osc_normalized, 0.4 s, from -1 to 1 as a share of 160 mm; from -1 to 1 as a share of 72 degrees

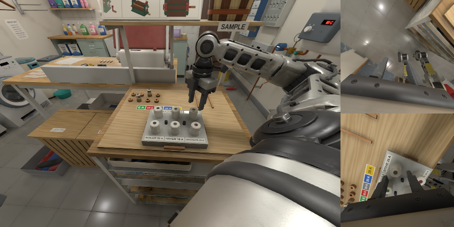R 324 -377 129, 0 1 -100, -99 14 0, 50. L 363 191 143, 0 0 -100, -32 -95 0, 50. Base. Head -40 41. Camera 104 -54 405, 57 -48 -66, -64 -76 0

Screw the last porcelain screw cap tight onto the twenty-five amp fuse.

[-0.502, -0.013, 0.231, 0.000, 0.000, 0.000, 0.08, 0.000, 0.000, 0.000, 0.000, 0.000, 0.000, 0.08, 0.000, 0.000, 0.000, 0.000, 0.000]
